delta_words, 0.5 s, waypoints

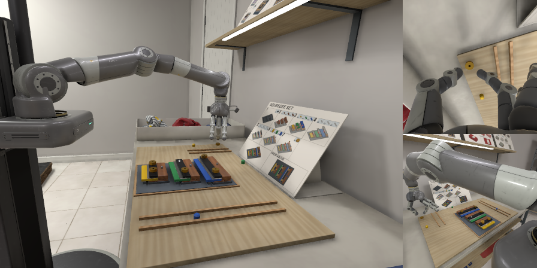R 101 269 1134, 0 100 -2, -9 -2 -100, 32, tips 0 -29 176, 30 125 157, 0 26 178, -30 125 157. Base. Camera 341, 1 23 97, 100 -4 0

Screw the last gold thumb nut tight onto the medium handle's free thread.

R right 1 down 36 tipaway 0 open 1t500500500i500500500m500500500r500499500 B500500500
